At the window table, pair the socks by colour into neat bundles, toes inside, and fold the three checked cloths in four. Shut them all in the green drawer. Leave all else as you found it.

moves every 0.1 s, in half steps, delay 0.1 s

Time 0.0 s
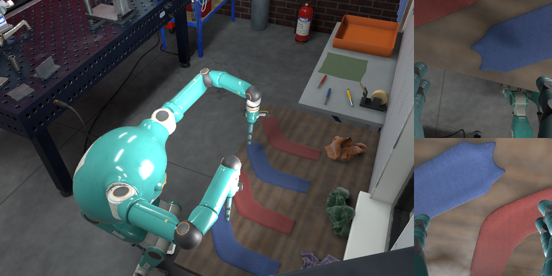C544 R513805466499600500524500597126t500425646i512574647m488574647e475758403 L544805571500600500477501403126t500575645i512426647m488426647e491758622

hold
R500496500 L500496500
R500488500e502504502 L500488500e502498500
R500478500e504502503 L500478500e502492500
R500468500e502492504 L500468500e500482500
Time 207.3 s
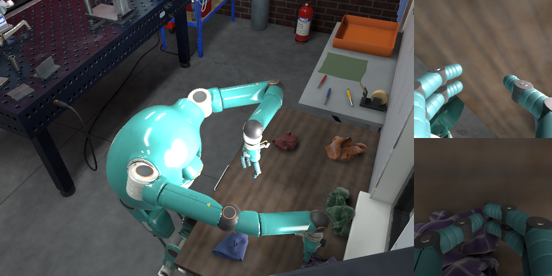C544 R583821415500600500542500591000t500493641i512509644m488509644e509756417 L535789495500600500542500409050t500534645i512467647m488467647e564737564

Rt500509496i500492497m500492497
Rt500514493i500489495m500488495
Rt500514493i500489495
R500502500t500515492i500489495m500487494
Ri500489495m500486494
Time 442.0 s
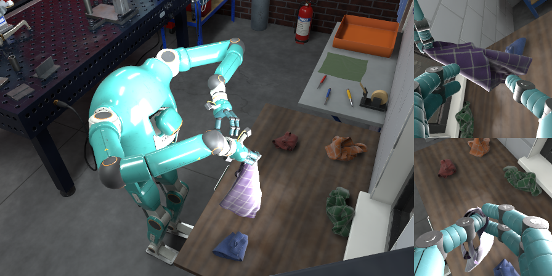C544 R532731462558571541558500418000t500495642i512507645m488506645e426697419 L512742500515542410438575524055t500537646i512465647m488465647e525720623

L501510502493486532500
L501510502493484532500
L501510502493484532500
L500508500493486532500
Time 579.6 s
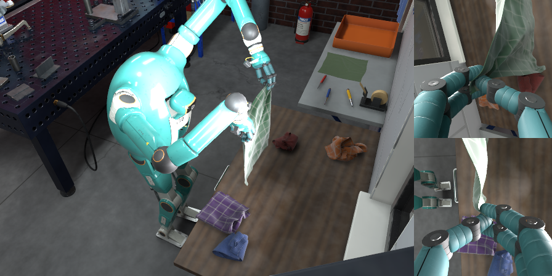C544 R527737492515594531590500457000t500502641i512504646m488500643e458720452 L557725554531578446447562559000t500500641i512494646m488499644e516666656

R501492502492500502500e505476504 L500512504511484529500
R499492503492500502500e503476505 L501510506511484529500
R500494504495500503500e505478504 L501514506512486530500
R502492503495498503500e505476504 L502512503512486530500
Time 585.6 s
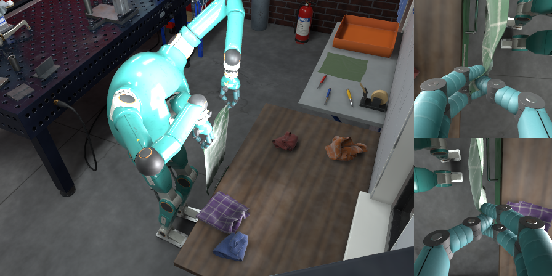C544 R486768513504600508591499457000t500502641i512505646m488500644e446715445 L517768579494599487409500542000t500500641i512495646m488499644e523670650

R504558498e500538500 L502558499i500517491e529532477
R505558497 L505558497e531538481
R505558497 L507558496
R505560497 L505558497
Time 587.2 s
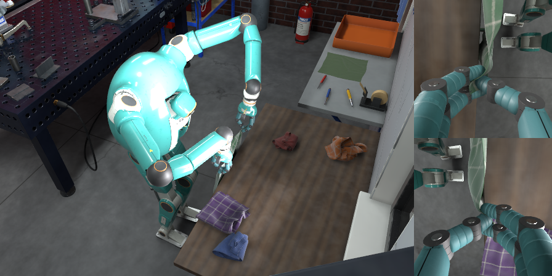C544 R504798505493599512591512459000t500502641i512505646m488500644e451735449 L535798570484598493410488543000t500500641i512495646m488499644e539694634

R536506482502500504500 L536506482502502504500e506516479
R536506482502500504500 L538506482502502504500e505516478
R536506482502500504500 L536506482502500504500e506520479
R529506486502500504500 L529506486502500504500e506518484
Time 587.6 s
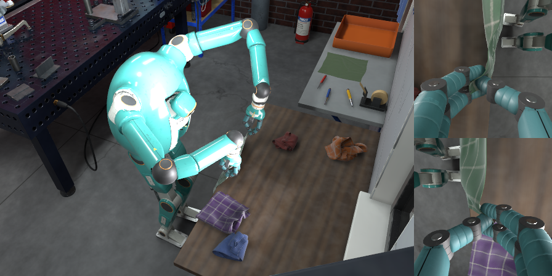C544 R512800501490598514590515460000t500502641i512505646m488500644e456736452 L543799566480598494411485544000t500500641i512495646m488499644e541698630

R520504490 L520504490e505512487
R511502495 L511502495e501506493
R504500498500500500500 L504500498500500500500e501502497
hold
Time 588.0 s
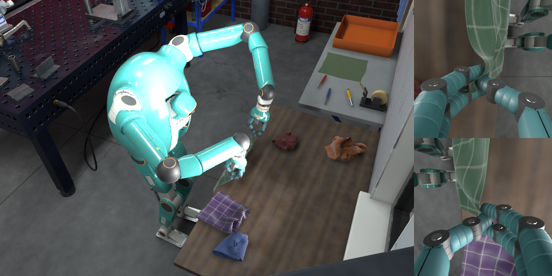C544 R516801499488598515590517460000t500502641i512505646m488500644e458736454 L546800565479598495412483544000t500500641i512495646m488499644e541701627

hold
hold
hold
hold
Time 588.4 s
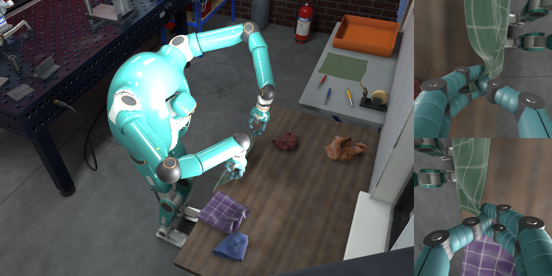C544 R516801499488598515590517460000t500502641i512505646m488500644e459736454 L546800565479598495412483544000t500500641i512495646m488499644e542701627

hold
hold
hold
hold
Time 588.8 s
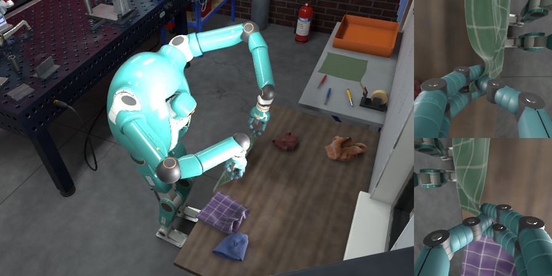C544 R516801499488598515590517460000t500502641i512505646m488500644e459736454 L546800565479598495412483544000t500500641i512495646m488499644e542701627

hold
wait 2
R509502496 L509502496
R518502491499500498500 L520504490499500498500
R529504486498500496500 L528504484
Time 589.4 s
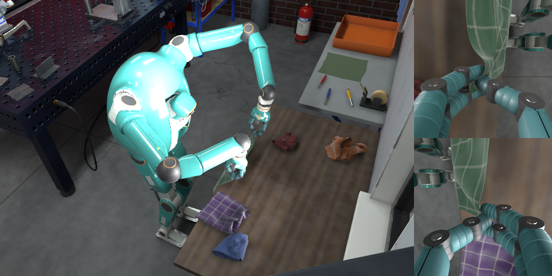C544 R517801499488598515590517460000t500502641i512505646m488500644e459736454 L548801564479598495412483544000t500500641i512495646m488499644e542702627

R536504482498500496500 L535504481498498496500
R539506479498500496500 L539506479497498495500
R540506478497500495500 L540506478497500495500m500512494
R541506480497500495500 L539506479498500496500
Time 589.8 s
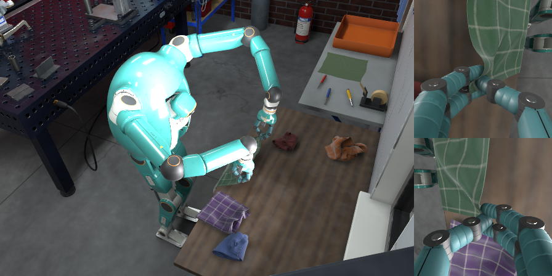C544 R525802495491599514590514459000t500502641i512505646m488500644e462737457 L555802560482598493411486543000t500500641i512495646m488499644e542705624

R541506480 L541506480497500495500e499514476
R539506479498500496500 L540508481497500495500e498512474
R539506479497500495500 L540506478497498495500
R537508480497500495500 L537508480498498496500
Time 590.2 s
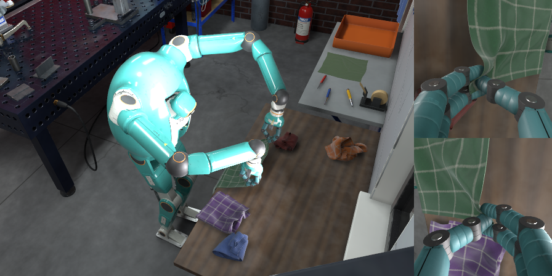C544 R534803490494599512591511459000t500502641i512505646m488500644e466737461 L564803556485598492410490543000t500500641i512495646m488499644e542708619

R538504482497502495500 L537504480497500495500
R534504483497502495500 L534506483497500495500
R532506484497500495500 L532506484497498495500
R532506484496500495500 L532506484497498495500
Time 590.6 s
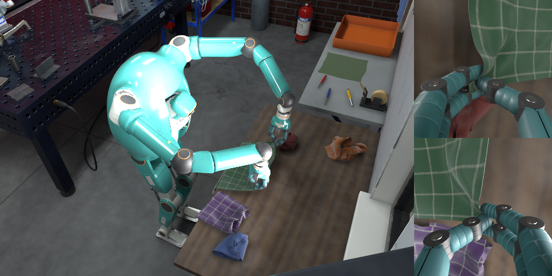C544 R542805487497599511591507458000t500502641i512505646m488500644e470737465 L572805552488599490410493543000t500500641i512495646m488499644e542713614

R532506484 L532506484
R531506485498500496500 L532506484500500496500
R531506485497500495500 L532506484499500494500
R532504484497500495500 L530506483497500495500
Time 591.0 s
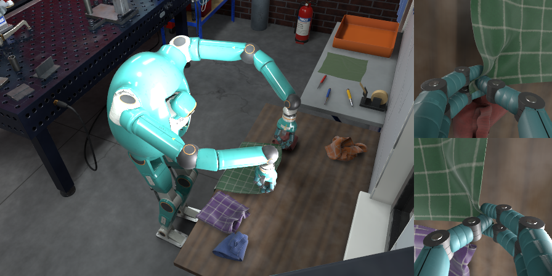C544 R549806483500600509591504458000t500502641i512505646m488500644e475737470 L579806548491599489410496542000t500500641i512495646m488499644e542718609

R531504485497500495500 L531506485497498495500
R525504488 L527504487
R518504491498500496500 L517504489498500496500
R509502496 L509502496
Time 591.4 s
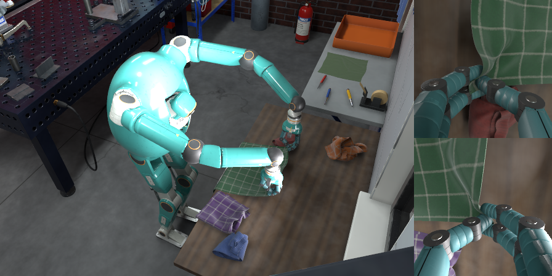C544 R555807480503600508591501458000t500502641i512505646m488500643e479737477 L585807545494599488409499542000t500500641i512495646m488499644e540722603

hold
hold
hold
L500500500
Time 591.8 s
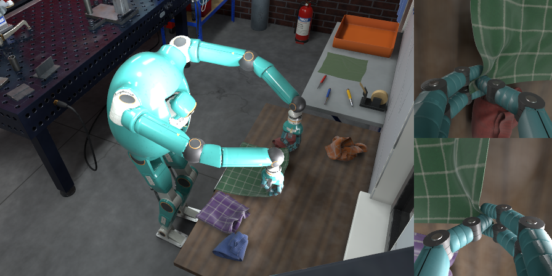C544 R556807480504600508591500458000t500502641i512505646m488500644e480737478 L586807545495599487409500542000t500500641i512495646m488499644e540723603

hold
hold
hold
hold
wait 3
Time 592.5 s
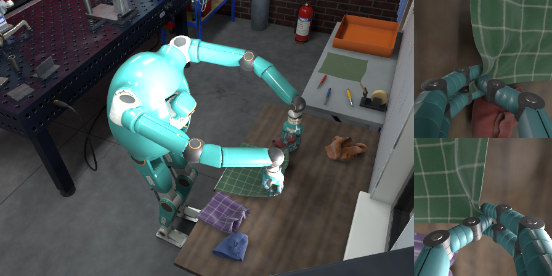C544 R556807480504600507591500458000t500502641i512505646m488500643e480737477 L586807545495599487409500542000t500500641i512495646m488499644e540723603

hold
hold
hold
hold
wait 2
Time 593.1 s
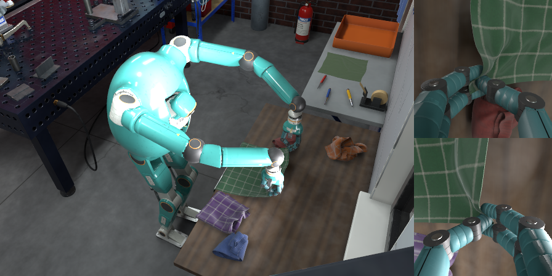C544 R556807480504600507591500458000t500502641i512505646m488500643e480737477 L586807545495599487409500542000t500500641i512495646m488499644e540723603

hold
hold
hold
hold
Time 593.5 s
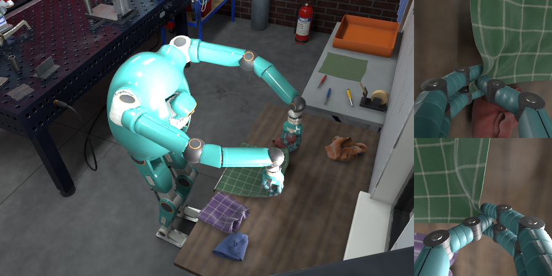C544 R556807480504600507591500458000t500502641i512505646m488500643e480737477 L586807545495599487409500542000t500500641i512495646m488499644e540723603

hold
hold
hold
hold
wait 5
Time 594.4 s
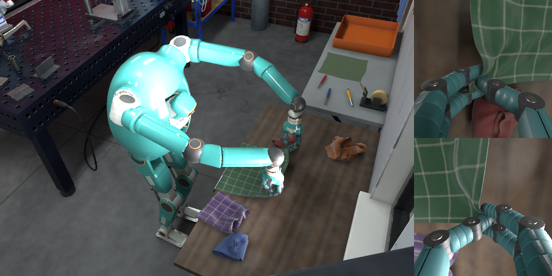C544 R556807480504600507591500458000t500502641i512505646m488500643e480737477 L586807545495599487409500542000t500500641i512495646m488499644e540723603

hold
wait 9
R504500498 L504500498
R507502496 L509500496
R512502497 L513502494
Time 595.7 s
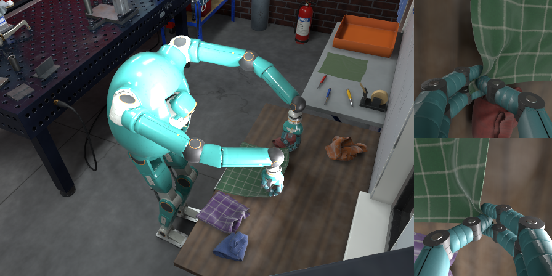C544 R556807480504600507591500458000t500502641i512505646m488500643e480737478 L586807545495599487409501542000t500500641i512495646m488499644e540724602

R515502495 L516504492
R514502493 L516504492
R513502494 L515504490
R511502495 L513502494
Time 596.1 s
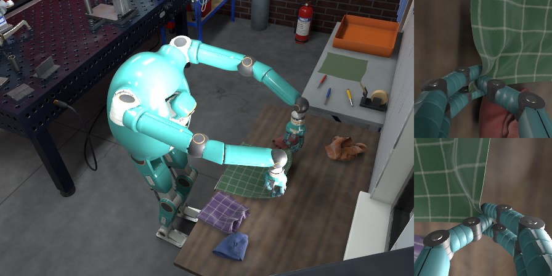C544 R559808478504600508591500458000t500502641i512505646m488500643e484737484 L590808544494599487409500542000t500500641i512495646m488499644e538728597

R508500498 L509502496
Re517494539
R502500499
hold
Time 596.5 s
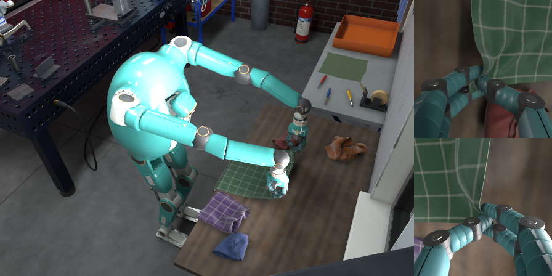C544 R560808478504600508591500458000t500502641i512505646m488500643e487735493 L591808543494599487409500542000t500500641i512495646m488499644e534733590

hold
hold
hold
L502498499
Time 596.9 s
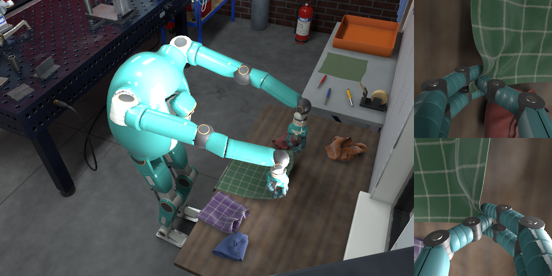C544 R560808478504600507591500458000t500502641i512505646m488500643e488735494 L591808543494599487409500542000t500500641i512495646m488499644e534733590

hold
hold
hold
hold
R500494500e483502455 L499492503
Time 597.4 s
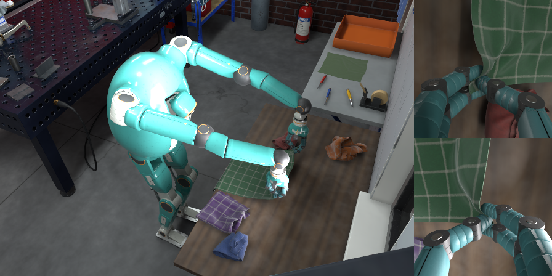C544 R560808478504600507591500458000t500502641i512505646m488500643e488735494 L592808542495599487409500542000t500500641i512495646m488499644e533733589

R491486504499502498500e463502411 L492484506499500498500e537448558
R477478507497502495500e448498398 L480476510497500495500e538430573
R472466511496500493500e448490412 L472468511496498493500e528426571
R469468515496500493500 L469468515496498493500
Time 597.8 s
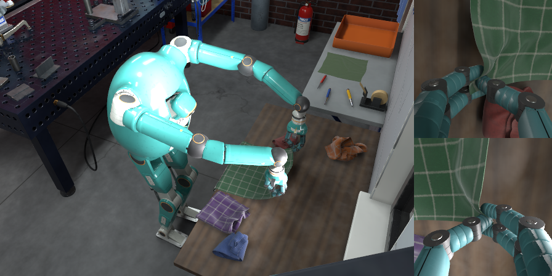C544 R559805479506600506590497457000t500502641i512505646m488500643e481735479 L590805543497599487409503542000t500500641i512495646m488499644e539724599

R470474517498500492500 L468472516497500495500
R468470516497500490500 L468470516496500491500
R460476517496502491500m500489494 L460476517495498489500
R454482520495502489500 L453482523495498489500
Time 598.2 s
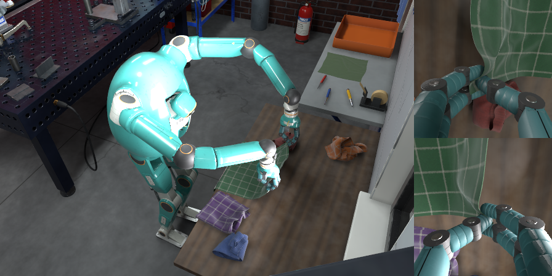C544 R552798482513599503590490457000t500502641i512505646m488500643e472733465 L584798546504599484409510541000t500500641i512495646m488499644e542710612

R451484522496500487500 L451484524493498490500e493442541
R451484522495500485500i500482490 L450486525492498488500e488442535
R451486522494502487500 L449486523494498487500
R449486523494502487500 L449486523494498487500
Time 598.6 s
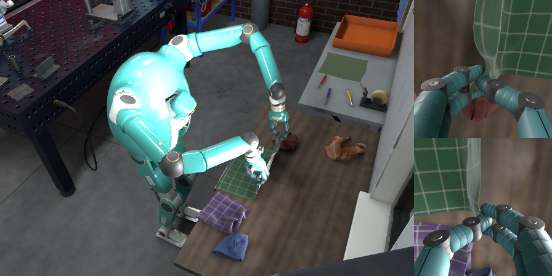C544 R542795486523597498588479457000t500502641i512505646m488500644e461731455 L573794551513597479410521538000t500500641i512495646m488499644e540697621

R449490523494500487500 L450490525495498489500e487460524
R451500522493500486500 L450498525494498487500e493480528
R452512521493502486500 L451512524496498487500e502504532
R452520521493502486500 L454522525493496486500e509526533
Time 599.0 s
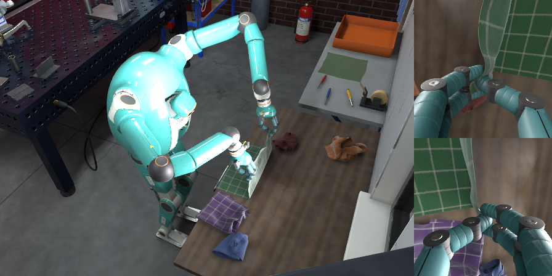C544 R531792490533594493585467458000t500502641i512505646m488500644e452730449 L563792556523594475412532536000t500500641i512495646m488499644e538689627

R454520520493502486500e474512488 L455522522492496484500e509532533
R454524520493502486500e476514492 L455522522492498484500e510536526
R454522520492500484500 L457522521492498484500e510540520
R454526520493500486500 L457528521493498486500e511546514
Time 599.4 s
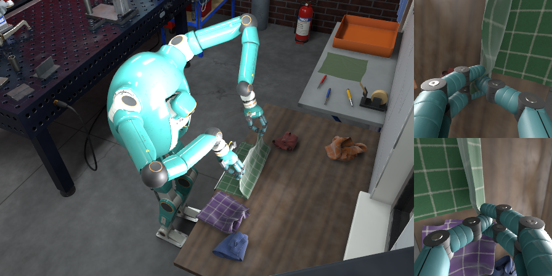C544 R521797495544589488579456459000t500502641i512505646m488500644e446733446 L553796560535589470416544532000t500500641i512495646m488499644e539695634

R458524518493502486500 L458526518493498486500e510548511
R465526515494502487500 L466524517494498487500e508548503
R469530515495502489500 L471528514494498487500e508548498
R472532511495502489500 L475532512495498489500
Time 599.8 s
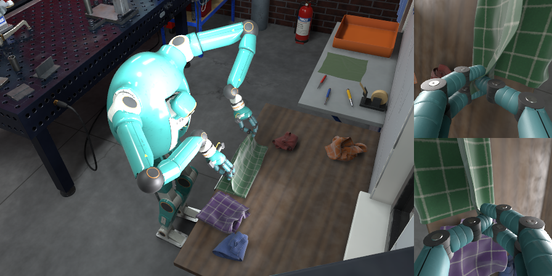C544 R512802498553583483574445461000t500502641i512505646m488500644e442740446 L544802564544583466421554529000t500500641i512495646m488499644e541705636

R474526510494500487500 L476528510495498489500
R472530511495500489500 L474530510495498489500
R474530510495502489500 L475530512497498488500
R479524508496502491500 L480524510497498490500
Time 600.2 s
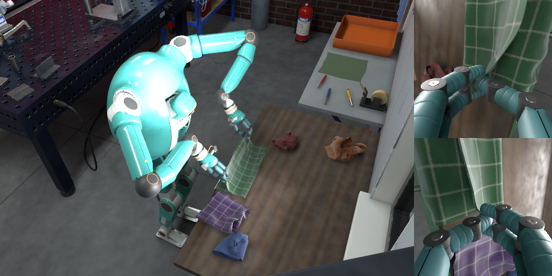C544 R505808501559578480569438463000t500502641i512505646m488500644e439748447 L538808567552578464425562525000t500500641i512495646m488499644e543716635

R486518507496500493500 L486518507496498493500
R493510504 L491510504
R496504502 L496504502499500498500
hold
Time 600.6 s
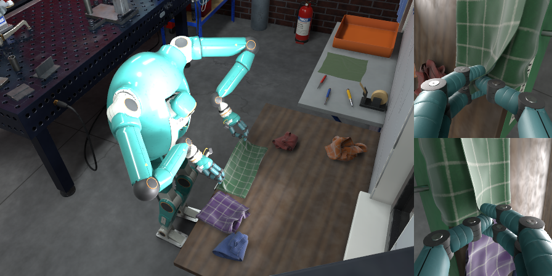C544 R502812502563574477565433464000t500502641i512505646m488500644e436754448 L535812568556574463428566523000t500500641i512495646m488499644e543724634

hold
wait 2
R496502502 L498502501499500498500
R491506504499500498500 L495506503e499508494
R486510507498500496500 L489512505498500496500e498514492
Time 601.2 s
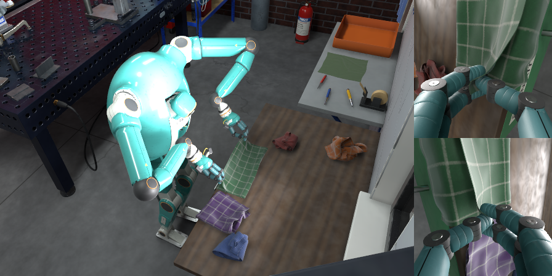C544 R502812502563574477565433464000t500502641i512505646m488500644e436754448 L535812568557573463429567522000t500500641i512495646m488499644e543725634

R482512509497502495500 L488512508497500495500e499522494
R480514510497502495500 L488514508497498495500
R480516510497500495500 L486516507497498495500
R482512509496500493500 L487510506496500493500
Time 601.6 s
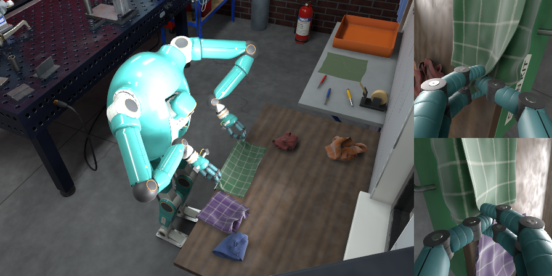C544 R498815504565572476563431464000t500502641i512505646m488500644e434758449 L532815570559571462431569521000t500500641i512495646m488499644e543729632

R482514509497500495500e493516508 L487512506497500495500
R484512508497500495500e495514507 L489510505497498495500
R486510507497502495500e493516508 L489510505497498495500
R486512507497502495500 L489510505497500495500
